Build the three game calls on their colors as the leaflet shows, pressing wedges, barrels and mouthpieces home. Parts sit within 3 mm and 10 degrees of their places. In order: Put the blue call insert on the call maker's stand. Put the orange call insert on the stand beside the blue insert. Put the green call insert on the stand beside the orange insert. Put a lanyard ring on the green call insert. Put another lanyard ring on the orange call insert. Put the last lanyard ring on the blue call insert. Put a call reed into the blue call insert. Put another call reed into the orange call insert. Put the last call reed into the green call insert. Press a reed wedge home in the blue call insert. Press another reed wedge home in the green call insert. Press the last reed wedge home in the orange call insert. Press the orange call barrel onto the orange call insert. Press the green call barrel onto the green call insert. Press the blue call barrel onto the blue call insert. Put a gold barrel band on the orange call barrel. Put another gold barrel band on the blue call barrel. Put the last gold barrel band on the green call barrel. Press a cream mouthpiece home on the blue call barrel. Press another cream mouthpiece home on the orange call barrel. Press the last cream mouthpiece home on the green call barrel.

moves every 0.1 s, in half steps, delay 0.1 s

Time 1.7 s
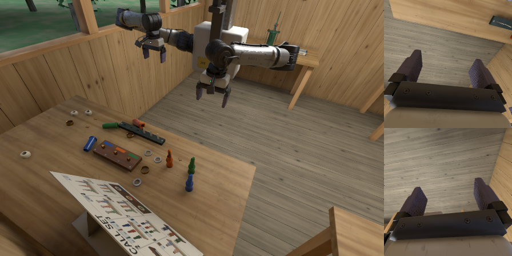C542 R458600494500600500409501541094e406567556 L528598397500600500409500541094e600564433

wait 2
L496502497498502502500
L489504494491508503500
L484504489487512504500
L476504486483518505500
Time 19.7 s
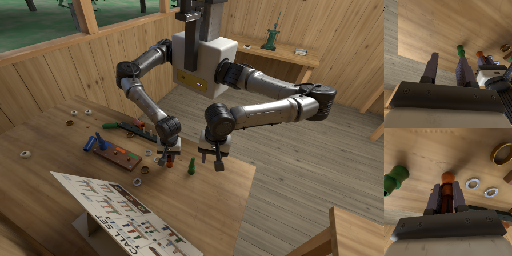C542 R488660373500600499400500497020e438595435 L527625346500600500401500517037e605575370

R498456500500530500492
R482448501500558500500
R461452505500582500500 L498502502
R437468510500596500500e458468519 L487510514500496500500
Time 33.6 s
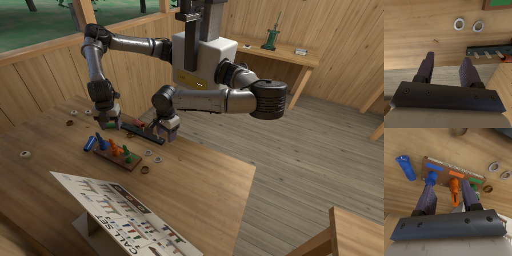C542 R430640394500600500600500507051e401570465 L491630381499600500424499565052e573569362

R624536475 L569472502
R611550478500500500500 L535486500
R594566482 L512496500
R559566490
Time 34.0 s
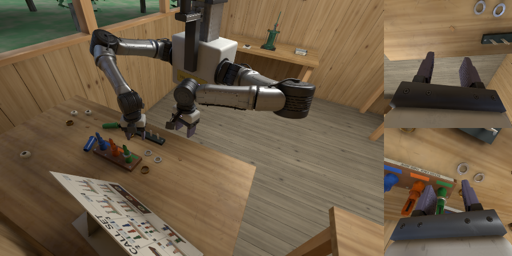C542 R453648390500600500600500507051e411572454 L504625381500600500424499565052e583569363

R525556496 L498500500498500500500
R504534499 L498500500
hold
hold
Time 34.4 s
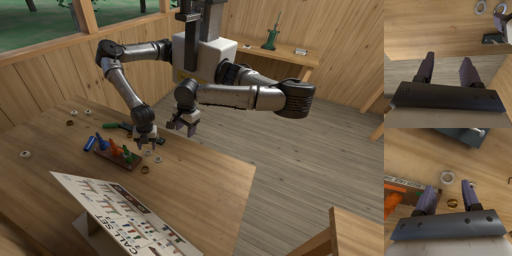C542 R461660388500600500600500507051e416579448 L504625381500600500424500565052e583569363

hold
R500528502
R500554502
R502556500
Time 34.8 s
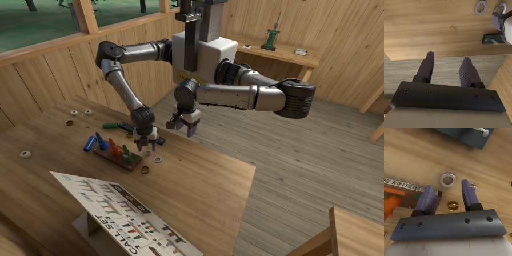C542 R461664389500600500600500507051e416581448 L504625381500600500424500565052e583569363

R500542500500500500477
R498524500
hold
hold
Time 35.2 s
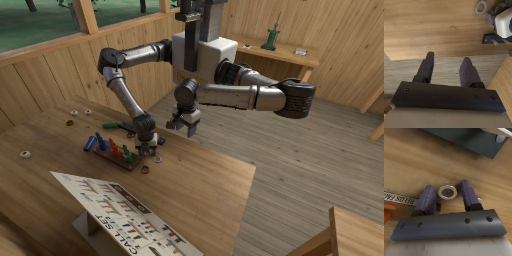C542 R461671389500600500600500507051e417587446 L504625381500600500424500565052e583569363

hold
hold
hold
hold
R500494500500500500493
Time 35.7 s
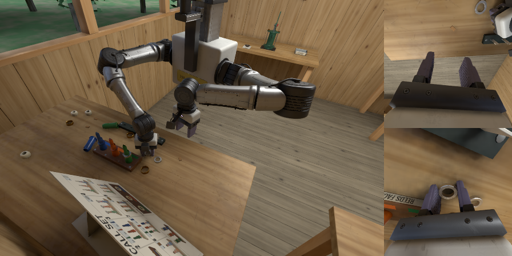C542 R461671389500600500600500507034e417587446 L504625381500600500424500565052e583569363

R500474500
R500448500500504500500
R498416498500508500500e498442512
R494394499500512500500 L496502499
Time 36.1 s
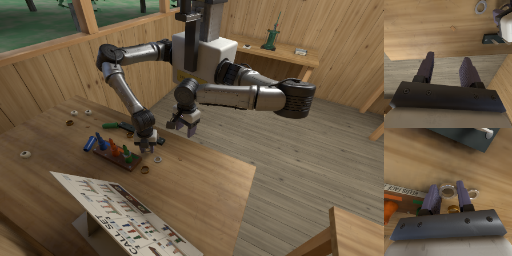C542 R461664389500600500600500505034e416583447 L504625381500600500424500565052e583569363

R471390493500516500500 L484516499
R439404488502518500500 L466536498
R410428481502516500500 L444556496e435510487
R393452476500514500500 L430570496e417516486
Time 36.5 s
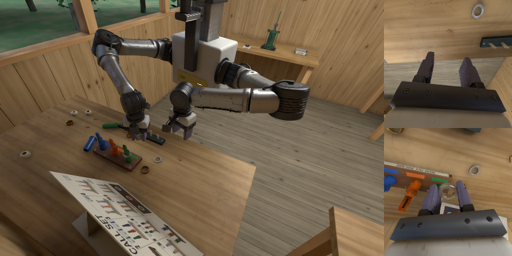C542 R452641387500600500600500494034e413570452 L499630381500600500424500565052e579570362

R388466477500514500500 L422578495e407528486
R396474478500514500500 L420582494e409536488
R426500483500510502500 L424582495e414540493
R461524491500506502500 L434578497e425542497
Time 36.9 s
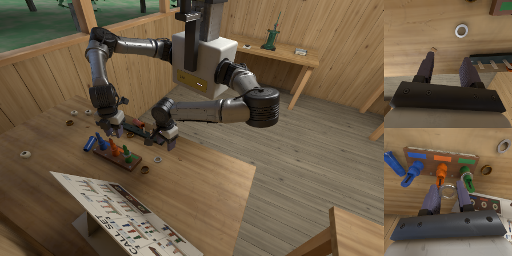C542 R428635381500600500599500483034e407571458 L480649379500600500424500565052e555578359

R486524498 L458566499e447538499
L480550499e472530499
L494528497e492516499
Le498506500
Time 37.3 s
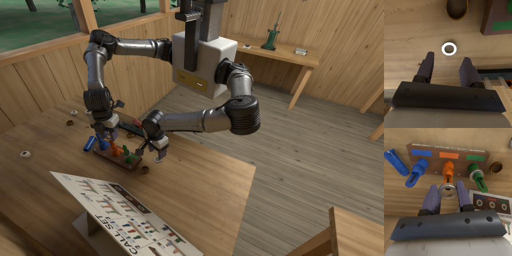C542 R426638381500600500598501482034e407572458 L474660379500600500424500565052e548583359

hold
hold
R500508500498500500500
R500522498
R500542500
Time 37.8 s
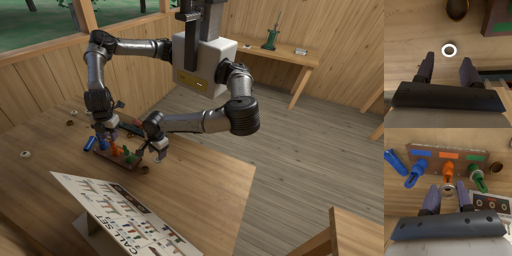C542 R426639381500600499598500482034e406573458 L474660379500600500424500565052e547584359

R500556500 L500504500
R500550500 L498526502
R500536500 L496550501
R500532500 L498554502
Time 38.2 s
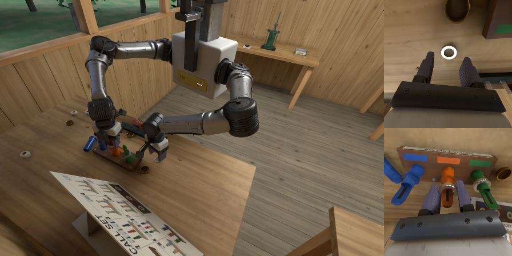C542 R426650381500600499598500482034e406579456 L474665379500600500424500565052e546587359

R500540502500500500512 L500542500500500500477
R500526500 L502522500
L500506500
hold
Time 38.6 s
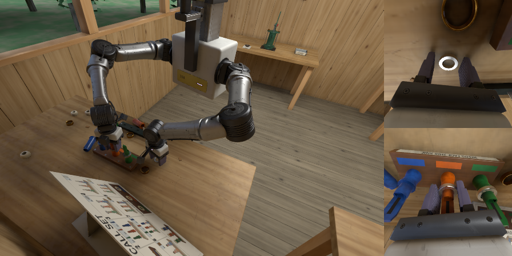C542 R426655381500600499598500482034e406582456 L474671379500600500424500565040e545591359

L500500500
hold
R501498504
R505482521 L500500500500500500492
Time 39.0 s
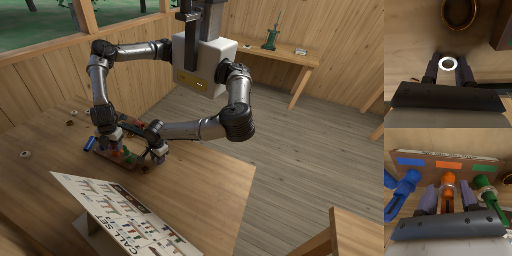C542 R426655381500600499598500482046e406582456 L474671379500600500424500565034e545591359

R507466540500496500478
R507456556500478500500
R507458568500454500500e467456553
R504464572500428500500
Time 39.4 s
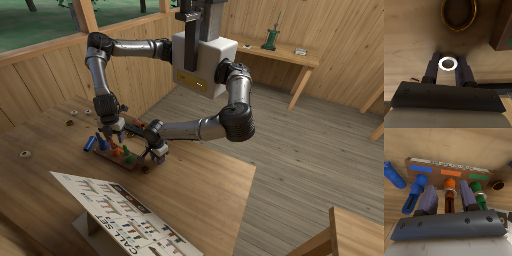C542 R428647392500600499600500499036e400573465 L474671379500600500424500565034e545591359

R500470569502412500500
R501472567502404500500
R501474567502402500500 L500496500
R501474567502402500500e472490556 L500474500e502480498
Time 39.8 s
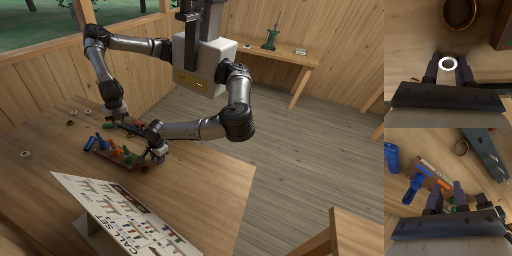C542 R428641405500600499583501556024e394571474 L474671379500600500424500565034e545591359

R501474567502402500500e474488554 L500446500e510464502
R501474567502402500500e474492556 L498412498e515448505
R501474567502404500500e476496557 L490392500e513442506
R501472567502404500500e478498557 L462394506e483446513
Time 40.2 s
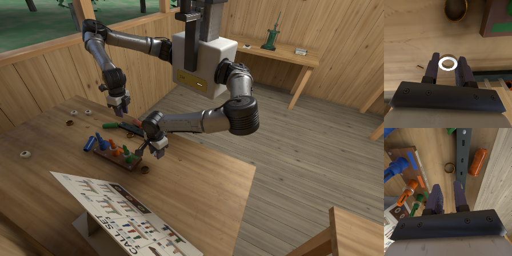C542 R428636420500600499525501597024e388569486 L473657379500600500424500565034e547584359

R501474567502402500500e480500557 L429412510e446458519
R499474567502402500500e482500558 L400440515e414476526
R499474567502404500500e484502558 L383466519e395492535
R501474565504406501500e486504558 L377480519e388504540
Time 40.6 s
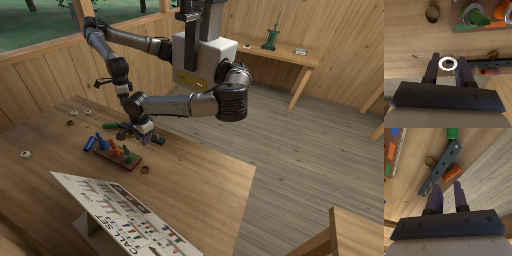C542 R428629436499600499447501585024e383569503 L453640382501600500424500565034e531575365

R502476561502412498500e489504555 L375482519e390508550
R502482549502430498500 L375482519500500502500e391512558
R500488535502452500500 L375484519e391516569
R501494516500474500500 L379484518
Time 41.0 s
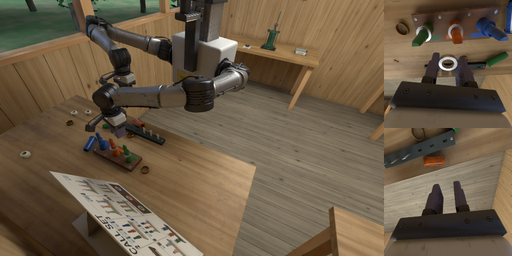C542 R429625447500600500411500546024e381569512 L427636387501600500424500565034e507577378

L388488515
L421510511
L459528505
L486526500
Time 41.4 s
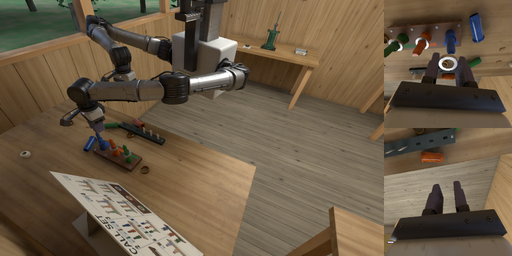C542 R428625448500600500410500543024e381569513 L410636390500600500424500565034e492582391

hold
hold
L500500498
hold
L500508500
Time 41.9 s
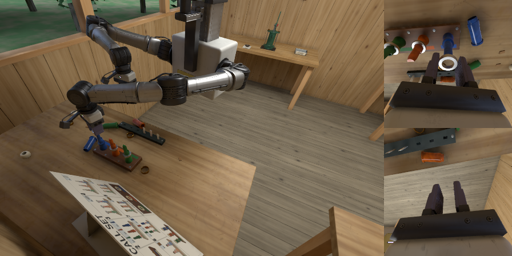C542 R429625447500600500410500543024e381569513 L409638389500600500424500565034e490584392

L500520502
L500542502
L500556500
L500550500502500500500
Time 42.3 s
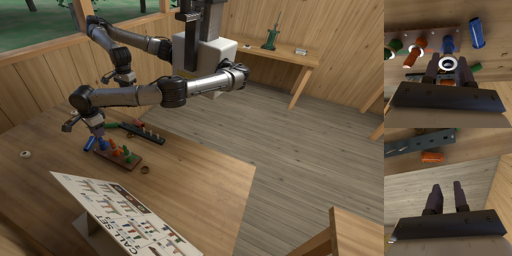C542 R429625447500600500410500543024e381569513 L409644390500600500424500565034e490587392

L500536500
L500534500500500500500
L500536500500500500512
L500524500
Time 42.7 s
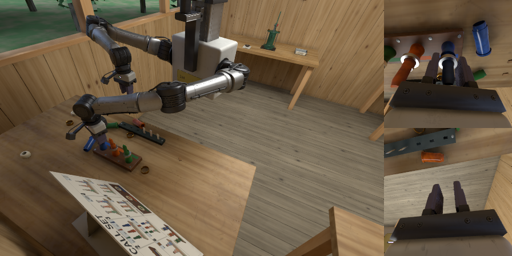C542 R429625447500600500410500543024e381569513 L409653390500600501424500565034e489592392

hold
hold
hold
L500500500
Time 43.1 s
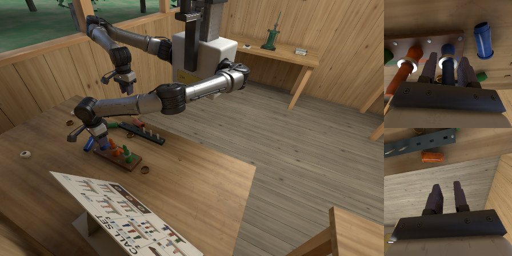C542 R429625447500600500410500543024e381569513 L409655390500600501424499565046e489594392

R502502498 L500496500
R517514483498500502500 L500472500
R538528466493500505500 L500442500
R562544446487500506500 L503418496
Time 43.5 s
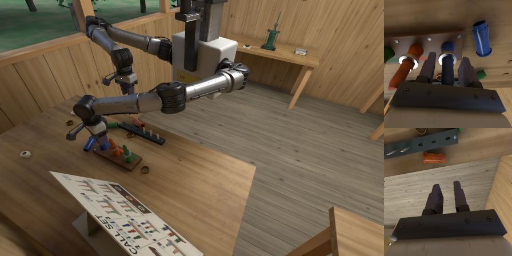C542 R431627445499600498410500543024e381570511 L409651390500600501424499565046e489593392

R577558432485500507500e528510385 L511412494500498500478
R586566425483500507500e540512373 L550436478500494498500
R588566422481500507500 L592466461500488498500
R588566424483500507500 L618486451500484500500e611456411
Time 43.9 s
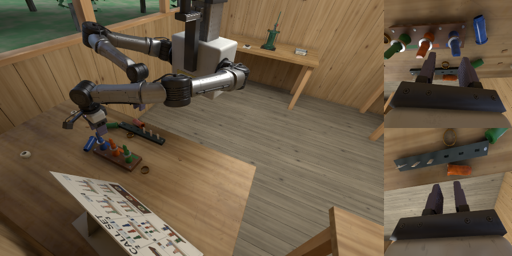C542 R450641429493599485410500543024e389573481 L419635385500600500421500562041e500580383

R581564431483502507500 L624492450500484500500e619460421
R555560453487502506500 L624494450500484500500
R528552476491500503500 L624494450500484500500
R509532493 L622494450500484498500
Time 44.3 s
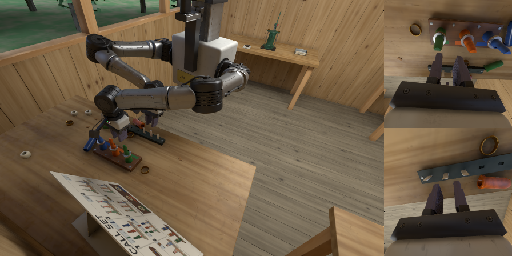C542 R462653418489597477410500544024e398579465 L442633376499600500415500553024e519574371

L613498454502484498500
R498500500 L581516467502488498500e579500477
L544532481500492500500
R498500500500500502500 L515528493
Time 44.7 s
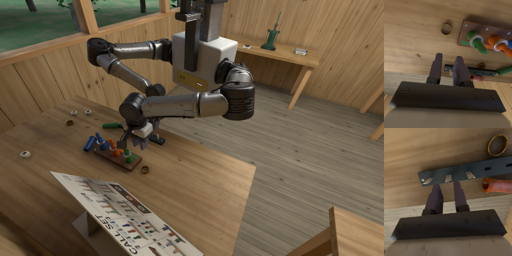C542 R463655418489596476410501544024e399582463 L462635368500600500411500545024e541573363

hold
R500500500
L500500500
hold
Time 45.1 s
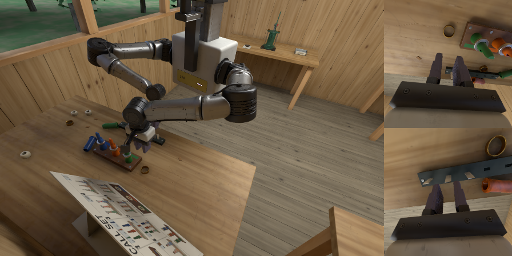C542 R462655418488596476410500544024e399582463 L463637367500600500410500544024e543574362

hold
R498520500500500498500
R498540502501500496500
R498544502
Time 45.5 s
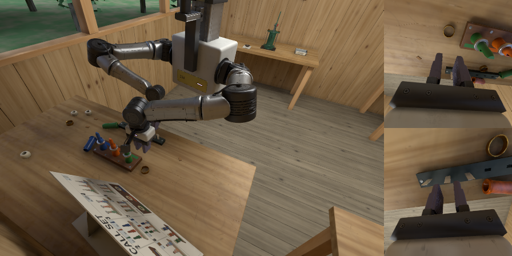C542 R462658418489596476410501544024e399583463 L463637367500600500410500544024e543574362

R500534502500500498486
R500518500
hold
hold
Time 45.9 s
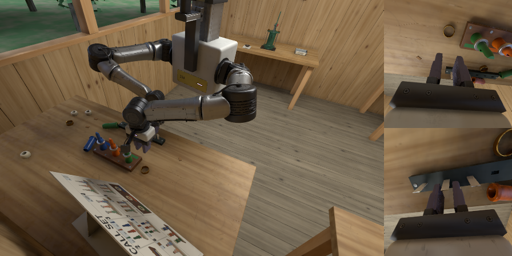C542 R462664418490597476410502544016e398589462 L463637367500600500410500544024e543574362

hold
hold
R500496500
R500480500
R500460500
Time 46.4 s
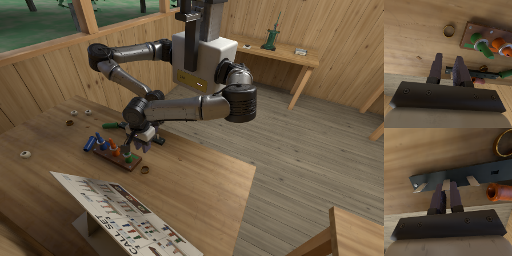C542 R462663418490597476410502544012e398588462 L463637367500600500410500544024e543574362

R496442497496500497500
R487436494493500495500
R448446481491500494500e467470553
R410462466487502492500e455482573 L501500504
